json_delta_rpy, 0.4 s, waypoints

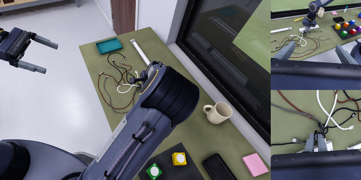R 597 -207 39, 19 23 -95, 77 57 29, 9. L 416 106 326, 26 -84 -48, -95 -31 3, 110. Camera 164 -292 702, 52 16 -84, 33 -94 3

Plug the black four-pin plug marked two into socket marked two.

{"right": {"position": {"x": 17.4, "y": -7.5, "z": -14.9}, "rotation": {"roll": -13.5, "pitch": 10.5, "yaw": 6.4}, "grip": 0.00}, "left": {"position": {"x": 0.0, "y": 0.5, "z": 0.0}}}
